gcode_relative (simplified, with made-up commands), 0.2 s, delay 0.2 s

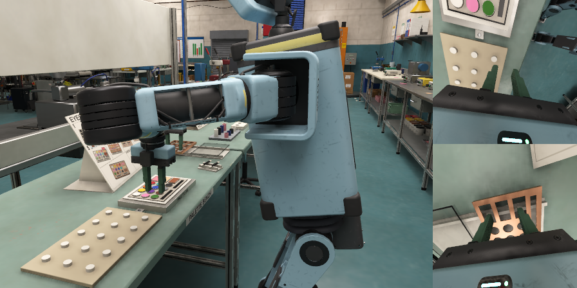R 576 -431 36, 0 0 -100, 100 2 0, 53. L 340 198 109, 0 0 -100, -100 0 0, 30. Base. Camera -89 964 467, 30 -92 -26, -95 -31 0

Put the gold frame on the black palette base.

T1 G91 G1 X0.4 Y0.5 Z-0.2 A0.0 B0.0 C0.0 S37.1
